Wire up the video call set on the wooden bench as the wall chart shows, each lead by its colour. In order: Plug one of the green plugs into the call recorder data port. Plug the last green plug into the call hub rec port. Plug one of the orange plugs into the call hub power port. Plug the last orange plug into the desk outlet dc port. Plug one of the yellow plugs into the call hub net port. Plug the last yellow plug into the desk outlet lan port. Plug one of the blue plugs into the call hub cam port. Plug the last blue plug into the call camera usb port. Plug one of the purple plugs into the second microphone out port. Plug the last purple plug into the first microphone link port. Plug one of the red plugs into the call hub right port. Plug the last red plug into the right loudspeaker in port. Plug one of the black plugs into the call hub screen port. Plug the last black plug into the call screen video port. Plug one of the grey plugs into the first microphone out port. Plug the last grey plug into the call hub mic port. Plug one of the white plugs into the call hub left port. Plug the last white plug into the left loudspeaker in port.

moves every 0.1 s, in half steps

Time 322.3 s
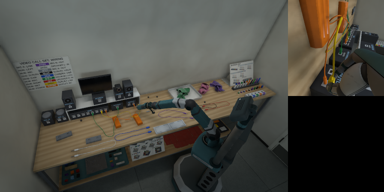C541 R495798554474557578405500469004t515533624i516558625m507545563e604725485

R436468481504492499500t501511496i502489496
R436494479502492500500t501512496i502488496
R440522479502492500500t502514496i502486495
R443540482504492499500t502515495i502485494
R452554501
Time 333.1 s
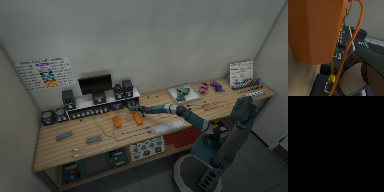C541 R473808559461545580408476469003t515533624i516557625m507545562e590749491

hold
R502500502
R503500504
hold
hold
R500500500498500500500t502515495
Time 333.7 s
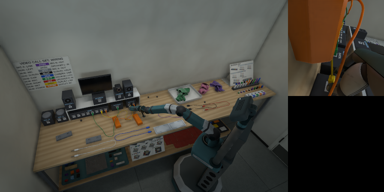C541 R473808559461545580408476469003t514533624i517557625m507545562e590749491

R498500500497500496500
R496500501495500491500
R494500499494500489500t503516495i501485494
R494500499494500489500
R494498499494500489500
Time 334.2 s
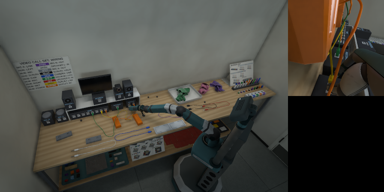C541 R472808559464550579407480470003t514533624i516557625m507545562e590750491

R494498499494500489500
R494500499494500489500
R494500499495500491500
R494500501495500495500
R497498505
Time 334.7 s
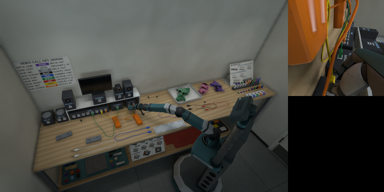C541 R470809559469558576405488471003t515533624i516557625m507545562e589753491

R497500507
R497500509500500500500
R497500507
R499498506
R501498508
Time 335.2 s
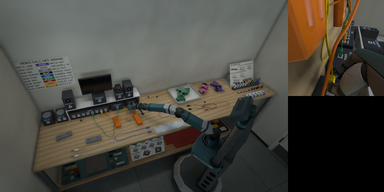C541 R470808560470558576405488471003t516533624i516557625m507545562e588755492

R502500510500500500500
R502500510
R502500510
hold
hold
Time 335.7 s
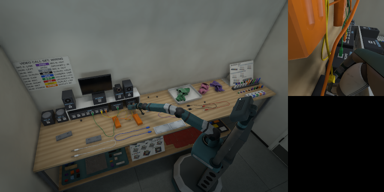C541 R470808561470558576405488471004t516533624i516557625m507545562e588755492

R499500508
hold
hold
R501500504
R500500502
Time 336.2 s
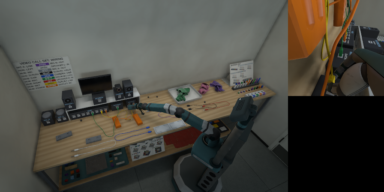C541 R470808560470558576405488471004t516533624i516557625m507545562e588755492

hold
R503498504
R501498504
R496498503
R494502501
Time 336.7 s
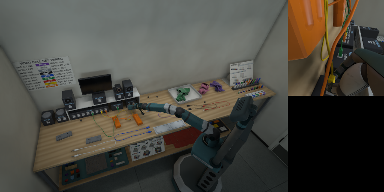C541 R470808560470558575405488471004t516533624i516557625m507545562e588755492

R496504503
R501504504
R503502506
R503498506
hold
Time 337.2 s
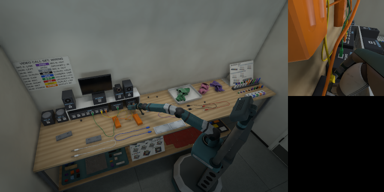C541 R470809560470558576405488471004t516533624i516557625m507545562e588755492

R503498506
R499500506
hold
R499500508
hold
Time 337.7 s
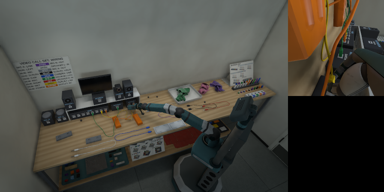C541 R470809560470558576405488471004t516533624i516557625m507545562e588756492

R499500508
hold
hold
R502500502
R504500497
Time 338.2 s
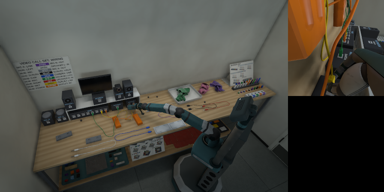C541 R470808560470558576405488471004t516533624i516557625m507545562e588755492

R505500493t500516495i503487495
R504500489500498500500
R502500488
hold
hold
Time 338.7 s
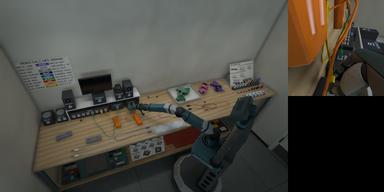C541 R471809559469558575405488470003t514533624i518557625m507545562e589753491

hold
R500498500503500506500
R502498500505500509500t503515495
R504500499506500511500
R504500499506500511500
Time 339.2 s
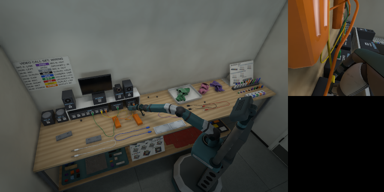C541 R471808558467555577406485470003t514533624i518557625m507545562e589751491

R506500501506500511500
R507500503506500511500
R504500501504500512500
R502500502504500512500t504515495
R502498500503500508500
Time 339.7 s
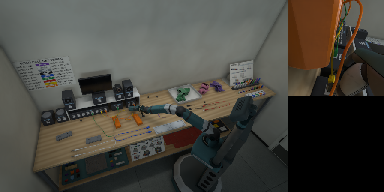C541 R471808558461547579408475470003t515533624i518557625m507545562e590750491

hold
hold
hold
R501500504497500494500
R499498504494500489500
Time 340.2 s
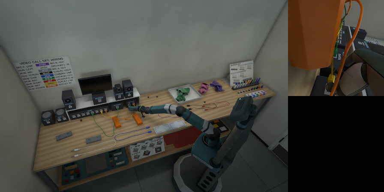C541 R472808559461547579408476470003t516533624i518557625m507545562e590750491

R499498504492500485500
R499498504490502485500
R501498506490502485500
R501498504492500487500
R500498502495500493500
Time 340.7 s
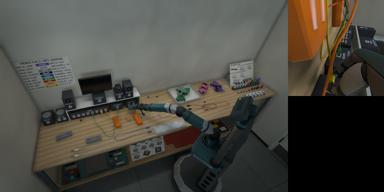C541 R472808560468557576405485472003t516533624i518557625m507545562e589751491

hold
hold
R500500500500500500500
R498500502
R497500505
R497500505
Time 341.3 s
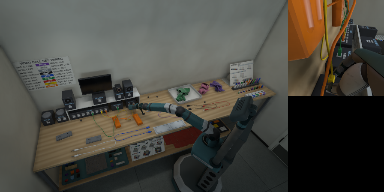C541 R471808560470558575405486472003t516533624i518557625m507545562e589752491

R499500504
R499498504
R499498504t504515495
R499500504
R499500504500500500500
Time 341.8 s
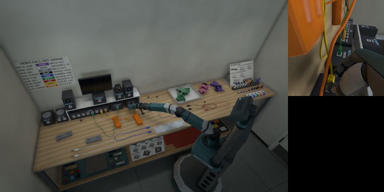C541 R471808561470558575405486472003t517533624i518558625m507545562e589754492

R499500506
hold
hold
R501500504499500494500
R499500504500498488500
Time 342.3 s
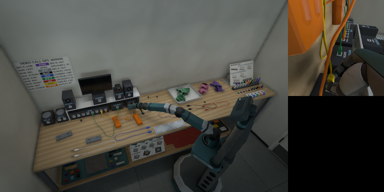C541 R471808562470559575405487472003t518533624i518558625m507545562e588755492

R499500504502496486500
R501500504502496486500
R501500506
hold
R501500506
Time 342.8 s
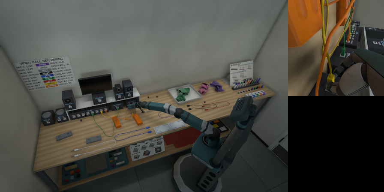C541 R471808562474561575405497470003t518533624i518558625m507545562e588758493

R499500506
hold
Rt500515495
hold
hold
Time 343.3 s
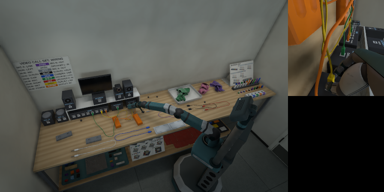C541 R470807562474561575405497470003t518533624i518558625m507545562e587759493

hold
Rt502523491i502478490m500499501
R502502500t503530487i504471485
Rt503530486i504471484
Rt504531486i505470484
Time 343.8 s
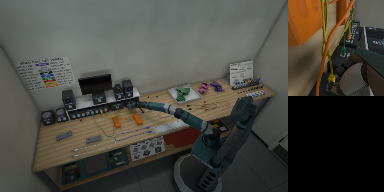C541 R470808562474561575405497470002t516534624i516557625m507544563e588759493

R499500504m500501499
R499500508
R500500510
R498500512
R498500514500502500500
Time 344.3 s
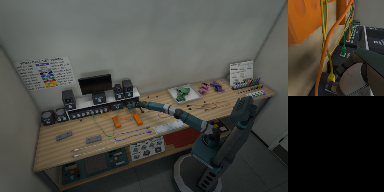C541 R470808563474561575405497470002t518534624i516557625m507545562e587761493

R498500516
R497500519
R497500521
Rt501531486i506471485
R498502516
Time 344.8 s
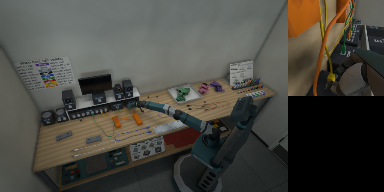C541 R469808564475561575404498471002t519534624i516557625m507545562e587765494

hold
hold
R501500504500500500500t500524491i504478490
R502500498t500508497i501492497
R502500498500500500500t500499500i500501500
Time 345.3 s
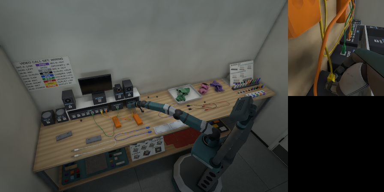C541 R470808564475561575405498470003t518534624i516558625m507545562e587764494

R502500498t501497500i500503500
R498500498500500500500t501495500i500504500
R499498496t499494500i499505500m500499505
R504490487500498500500t497496500i499505500m500497506
R509478476m499499507
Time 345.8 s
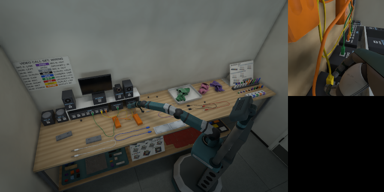C541 R470806562475561575405498470012t517527624i515565625m507543567e587761493

R511470468500496500500m499500503
R513468464m500500502
R517460455500496500500m500500502
R518452449500496500500
R517454453500496498500t499500500m500500502
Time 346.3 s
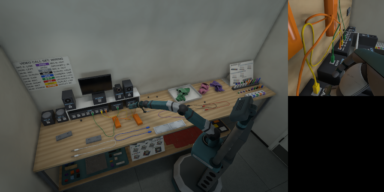C541 R474796550471561574406497466013t516527624i515566625m506543571e592742487

R515466465500496498500m500500502
R507482483m500500502
Rm500500502
hold
hold
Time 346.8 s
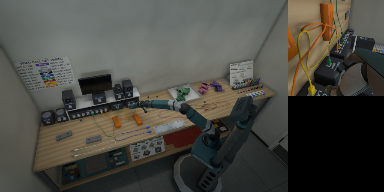C541 R475793547471561574407498465013t515527624i515566625m507543573e594736485

R536496499494506501500t500497500i500503500m500501501
R572492495486510500500
R594486494484514500500
R598490495482516499500
R601492497482516499500
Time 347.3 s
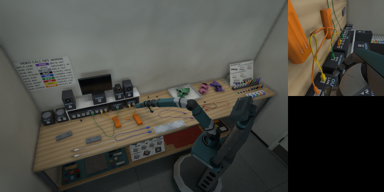C541 R496791545478570568403494475017t515524624i515569625m507544574e605722482

R603490497482518499500
R603490498482518501500
R603490498484518500500
R603490498484520498500
R603490498482520499500
